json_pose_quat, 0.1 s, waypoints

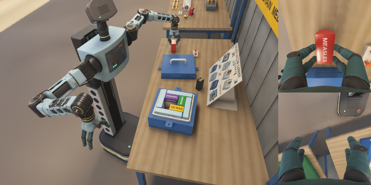R 306 -465 263, 0 0 -100, 0 100 0, 112, tips 19 -66 131, 19 66 131, -19 66 131, -19 -66 131. L 198 727 94, 0 0 -100, 93 36 0, 38, tips 19 28 131, 19 -27 131, -19 -27 131, -19 27 131. Base. Camera 783 -736 991, -42 58 -70, 86 51 -10
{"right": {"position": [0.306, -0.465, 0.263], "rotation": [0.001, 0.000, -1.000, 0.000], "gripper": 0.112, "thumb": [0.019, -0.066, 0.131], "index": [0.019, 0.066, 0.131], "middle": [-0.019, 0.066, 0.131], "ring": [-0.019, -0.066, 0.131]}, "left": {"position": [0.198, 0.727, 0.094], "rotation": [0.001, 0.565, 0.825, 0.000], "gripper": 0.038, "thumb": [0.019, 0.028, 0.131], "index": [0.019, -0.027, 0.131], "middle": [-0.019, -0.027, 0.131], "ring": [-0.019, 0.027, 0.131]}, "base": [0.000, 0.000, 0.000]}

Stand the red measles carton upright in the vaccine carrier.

{"right": {"position": [0.306, -0.466, 0.263], "rotation": [0.001, 0.000, -1.000, -0.001]}, "left": {"position": [0.203, 0.712, 0.184], "gripper": 0.023, "thumb": [0.019, 0.021, 0.129], "index": [0.019, -0.013, 0.127], "middle": [-0.019, -0.013, 0.127], "ring": [-0.019, 0.012, 0.127]}}
